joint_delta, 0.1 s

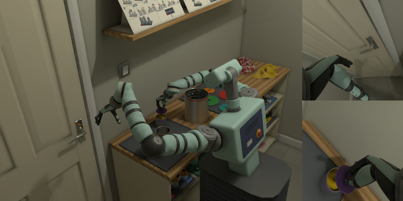R joints 100 45 -77 95 -146 91 -131, 597 -54 131, -1 -1 -100, 100 1 -1, 8, tips 13 28 104, 20 48 106, 5 49 105. L joints 119 104 -74 100 123 -120 95, 473 467 364, 0 0 -100, -80 -61 0, 81, tips 13 10 103, 18 -89 104, 3 -90 105. Torso joints 186. Base. Camera -514 1194 1168, 60 -62 -50, -74 -66 -6

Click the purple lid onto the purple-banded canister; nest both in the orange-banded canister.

R479481496488483472516492t502515495i498491497m500493497 L501500500501501499501500 B500500500
